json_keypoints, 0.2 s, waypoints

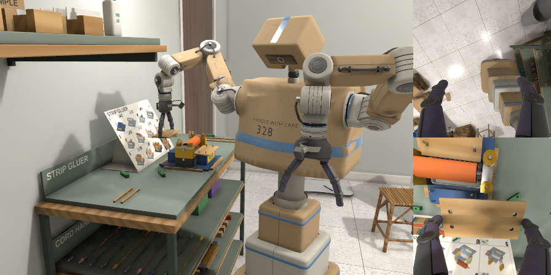R 53 -589 982, 0 0 -100, 92 40 0, 126, tips 0 -81 142, 0 81 142. L 389 218 996, 0 0 -100, 0 -100 0, 126, tips 0 75 146, 0 -74 147. Base. Camera 1219 529 1354, -77 -59 -24, -61 80 -1
{"right": {"points": [53.0, -589.4, 1101.7, -13.7, -618.6, 981.6, 120.0, -559.8, 981.8], "thumb": [0.0, -80.9, 142.4], "index": [0.0, 81.0, 142.2]}, "left": {"points": [389.3, 217.7, 1116.2, 389.1, 144.8, 996.0, 389.2, 290.9, 996.3], "thumb": [0.0, 74.6, 146.0], "index": [0.0, -74.0, 146.6]}, "base": [0.0, 0.0, 0.000]}

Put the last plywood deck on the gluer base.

{"right": {"points": [52.7, -588.4, 1102.3, -14.0, -617.7, 982.2, 119.7, -558.7, 982.4], "thumb": [0.0, -74.8, 144.4], "index": [0.0, 71.4, 146.2]}, "left": {"points": [388.7, 219.0, 1115.9, 388.6, 145.9, 995.9, 388.6, 292.0, 995.9]}, "base": [-36.3, -10.2, -0.049]}
